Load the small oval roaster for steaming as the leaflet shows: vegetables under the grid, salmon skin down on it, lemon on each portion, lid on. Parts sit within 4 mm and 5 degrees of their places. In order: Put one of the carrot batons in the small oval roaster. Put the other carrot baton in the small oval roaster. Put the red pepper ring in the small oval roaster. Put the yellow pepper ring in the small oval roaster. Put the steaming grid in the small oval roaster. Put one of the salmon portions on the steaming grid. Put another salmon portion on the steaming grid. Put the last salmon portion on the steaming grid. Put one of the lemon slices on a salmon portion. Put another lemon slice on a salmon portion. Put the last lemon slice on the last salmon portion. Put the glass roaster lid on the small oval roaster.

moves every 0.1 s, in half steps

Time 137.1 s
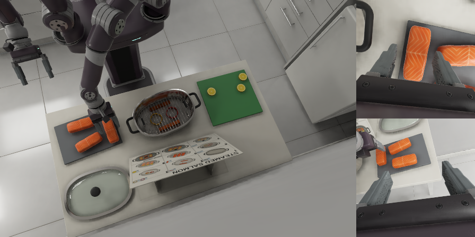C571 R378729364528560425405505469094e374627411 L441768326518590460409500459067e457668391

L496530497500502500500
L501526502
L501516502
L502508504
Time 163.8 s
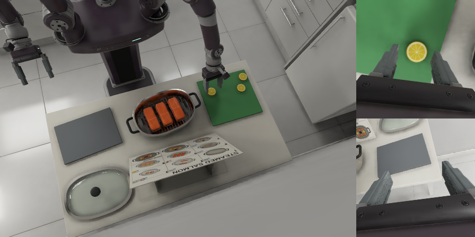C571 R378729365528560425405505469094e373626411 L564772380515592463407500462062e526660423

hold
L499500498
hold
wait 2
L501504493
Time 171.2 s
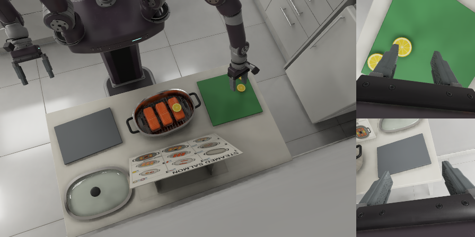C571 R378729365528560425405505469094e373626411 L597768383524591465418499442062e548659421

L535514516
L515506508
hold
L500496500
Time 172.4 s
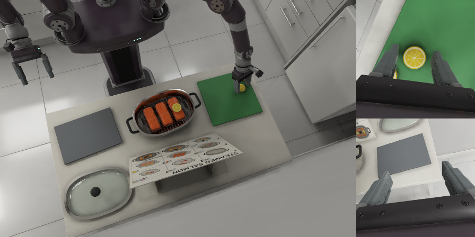C571 R378729364528560425405505469094e373626411 L603776383524591465419499441062e552668421

L498506501
L498502501
L500500500
hold
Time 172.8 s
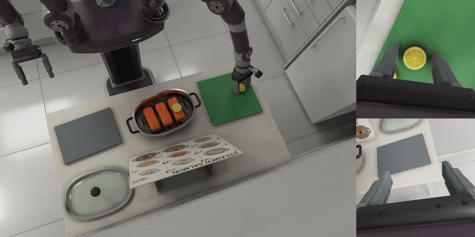C571 R378729365528560425405505469094e373626411 L603777383525590465419500441062e552669421

L500498500502500499477
hold
hold
L498500501
hold
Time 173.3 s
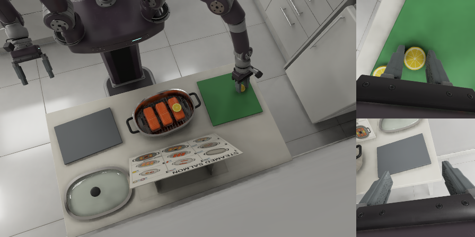C571 R378729365528560425405505469094e373626411 L603777383525591466419500441041e553669421

hold
L498482501
L497460499
L492432497
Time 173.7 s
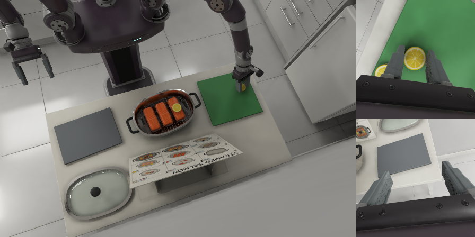C571 R378729364528560425405505469094e373626411 L603773383525591466419500441041e552665421

L481414494500502500500
L456418484
L430434472500502500500
L414458463500504500500
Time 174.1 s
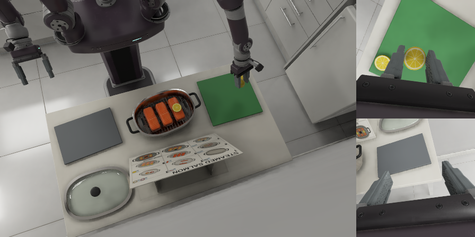C571 R378729365528560425405505469094e373626411 L596758380525590465419501442041e543649420

L404478461
L402492462501504502500
L402498460
L400502461
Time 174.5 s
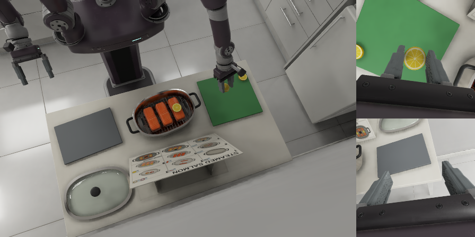C571 R378729364528560425405505469094e373626411 L573754371525590465417501444041e529644417

L400504461498504501500
L402504462
L402504462501504502500
L402504460501504502500
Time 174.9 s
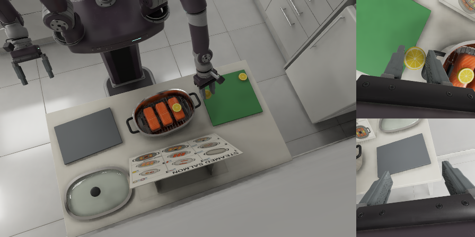C571 R378729365528560425405505469094e373626411 L554755363524590464416501445041e516644413

L403502459
L403504459498504501500
L402504460
L403502459501504502500
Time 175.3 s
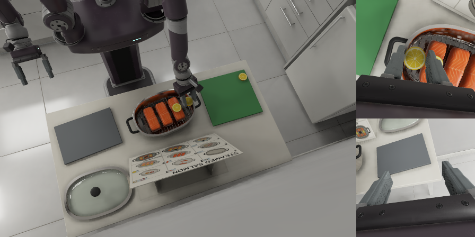C571 R378729364528560425405505469094e373626411 L529756353523590464415501447041e505644408

L404502461501504502500
L412504464
L424502469498502501500
L444502477
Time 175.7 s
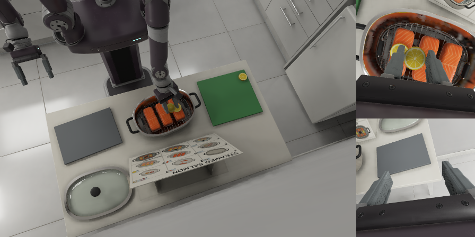C571 R378729364528560425405505469094e373626411 L509756346523590464414501449041e495645401

L465500484
L483500493499502503500
hold
hold
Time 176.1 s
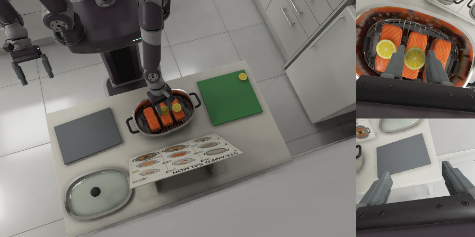C571 R378729364528560425405505469094e373626411 L504757343522590463414500450041e492645400

hold
hold
L501510502
L499524503
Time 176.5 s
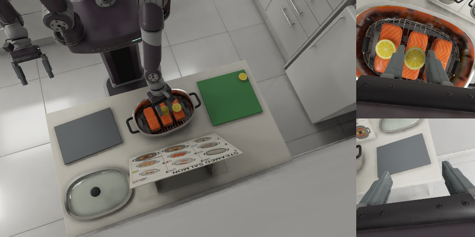C571 R378729364528560425405505469094e373626411 L504759343521591463414500450041e492646399

L499532503
L501532502
L501524502
L501516502
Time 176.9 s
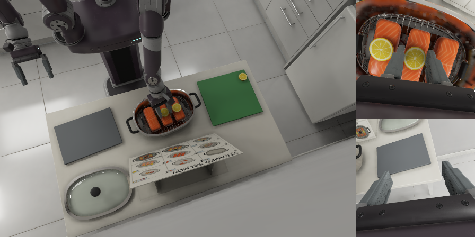C571 R378729364528560425405505469094e373626411 L504765343521591463414500450041e492652398

L501508502
L501502502500500500511
L501500502
hold
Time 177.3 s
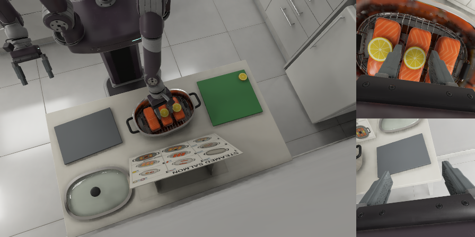C571 R378729364528560425405505469094e373626411 L504766344521591463414500450052e492653398

hold
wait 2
L501480502
L506460504
L526448516
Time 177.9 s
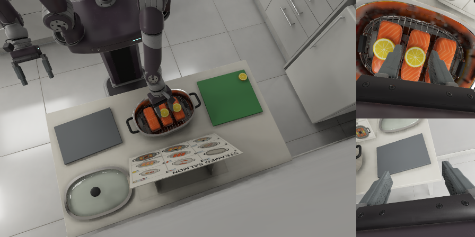C571 R378729364528560425405505469094e373626411 L505760344521590463414500450052e492649399

L551446530
L574464545
L590486553500500500510
L596498557
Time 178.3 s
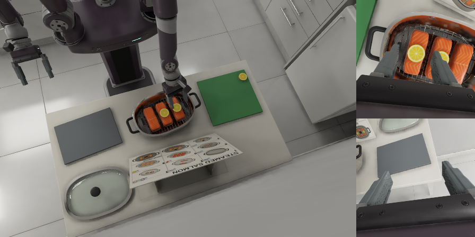C571 R378729365528560425405505469094e373626411 L522754354521590462413499450062e500642409

L598500556502498499500
L596502557
L594504558
L596506557500498500500
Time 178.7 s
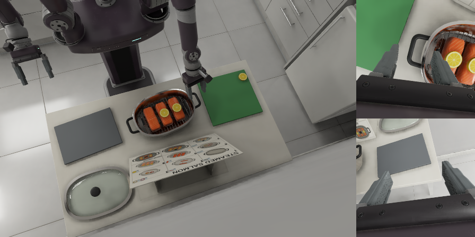C571 R378729364528560425405505469094e373626411 L541754364521590463414500450062e510644418

L595510555
L595514555
L596516557
L595518555501498497500
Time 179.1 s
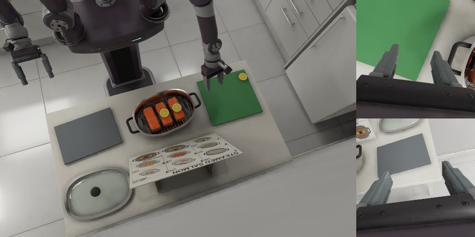C571 R378729365528560425405505469094e373626411 L562757376521590463414499449062e521648423

L595520555
L593522556
L593526556
L594528553
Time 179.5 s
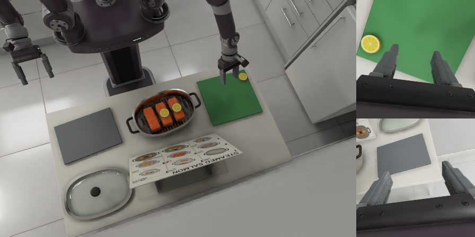C571 R378729365528560425405505469094e373626411 L585763389522590463414500449062e534654428

L591530553500498500500e559542524
Re505502502 L583528550e550546524
L573526544501498497500e547538521
L555520533e536528513
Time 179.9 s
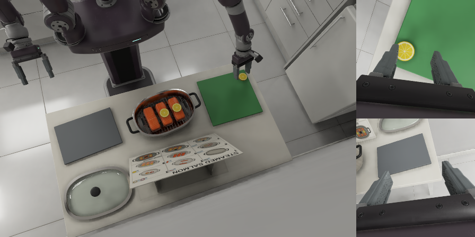C571 R378729365528560425405505469094e374626411 L603769399522591463415499448062e547663433

Re498500501 L533514521e521522510
L516506510
hold
hold
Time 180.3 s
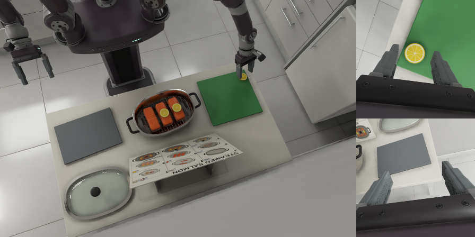C571 R378729365528560425405505469094e374626411 L606770401522590464415500448062e550666434

hold
hold
Re485498496 L503506496
L504512491
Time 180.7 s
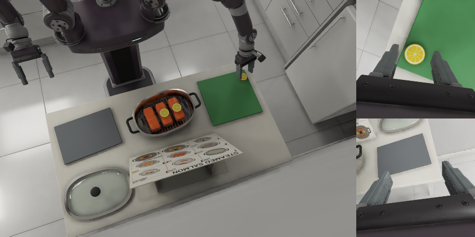C571 R378729365528560425405505469094e372626411 L606771401522590464415500448062e550666434

L503520492
L501526497
L502520499
L500512500
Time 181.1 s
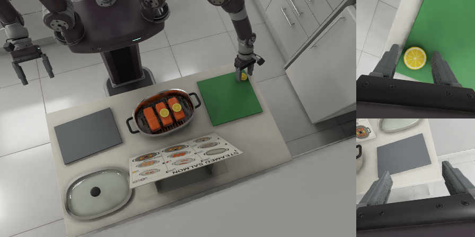C571 R378729365528560425405505469094e372626411 L607776399522590464415500448062e552671433

L498506501
hold
hold
hold
L499500498500500500477
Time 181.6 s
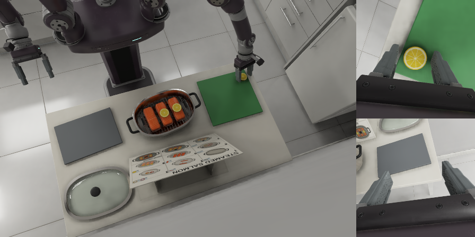C571 R378729365528560425405505469094e372626411 L607777400522590464415500448062e552672433

hold
L498498501
hold
hold
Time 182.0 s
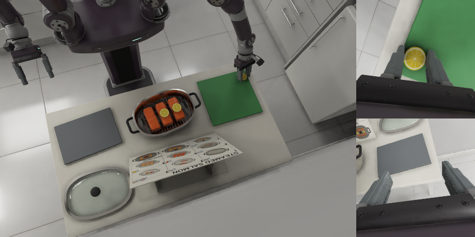C571 R378729365528560425405505469094e372626411 L607777399522590464415500448041e552672433

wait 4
L497498499
hold
L498498501
hold
L498496501
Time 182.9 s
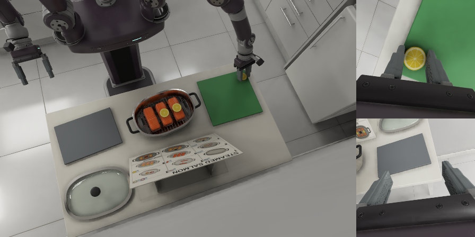C571 R378729365528560425405505469094e372626411 L607777400522590464415500448041e552672433

L500480500
L497458499
L491430496
L481414489500498500500
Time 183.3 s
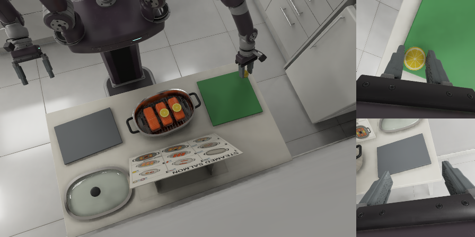C571 R378729365528560425405505469094e372626411 L606766399523590464415501447041e550664433

L456418475
L432434463
L415460455
L408480450
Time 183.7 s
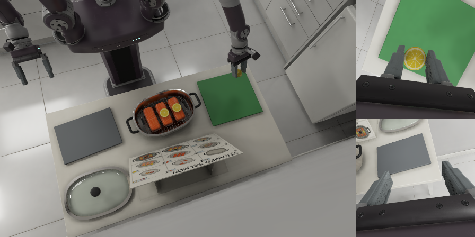C571 R378729365528560425405505469094e372626411 L590754391524590464415501447041e538650430

L404492447
L404498447
L405502449
L405502449498498501500
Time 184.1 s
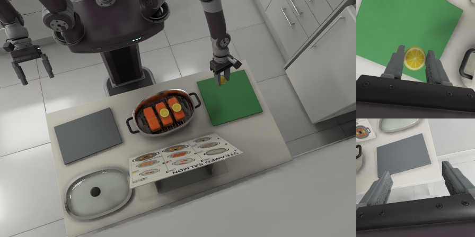C571 R378729365528560425405505469094e372626411 L569754379524590464416501446041e525646425

L405502449
L405504449501500502500
L405504449501500502500
L404502447
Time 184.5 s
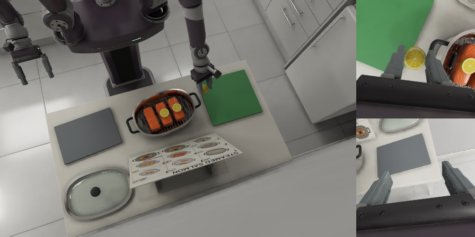C571 R378729365528560425405505469094e372626411 L548754368524590464416501445041e514644420

L407502448
L407504448
L406502447498500501500
L405502449
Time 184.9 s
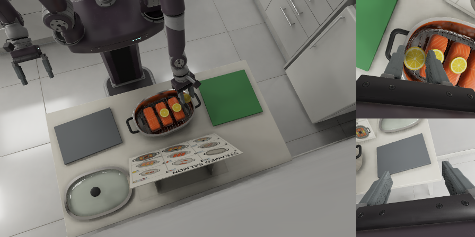C571 R378729365528560425405505469094e372626411 L527755357524590464417501445041e504644412

L405502449500500500500
L406502447
L406504447
L407504448498500501500
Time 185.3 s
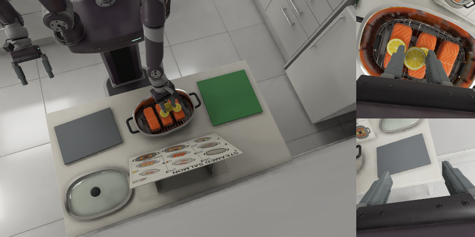C571 R378729364528560425405505469094e372626411 L505756345525590465417501444041e493644401

L416502453
L426500459
L444500470499500503500
L466500481
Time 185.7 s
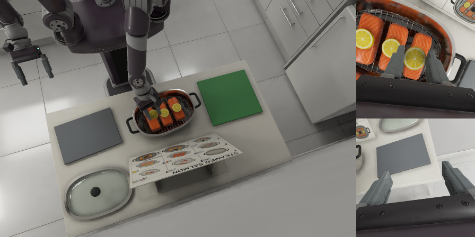C571 R378729364528560425405505469094e372626411 L491756338524590465417500444041e484646394

L484500490
hold
L501498502
hold
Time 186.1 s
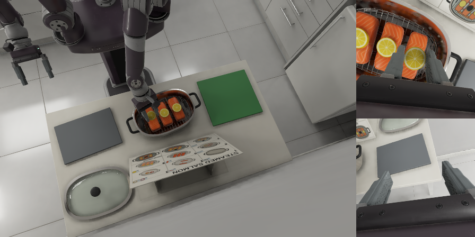C571 R378729364528560425405505469094e372626411 L489756337524590464417500444041e482646394

hold
hold
hold
L504500503
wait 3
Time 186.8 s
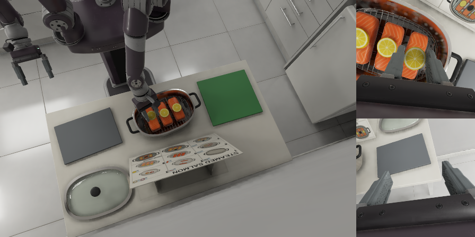C571 R378729364528560425405505469094e372626411 L490757337524590464417500444041e483646394

L501510502
L501524502
L501534502
L501536502
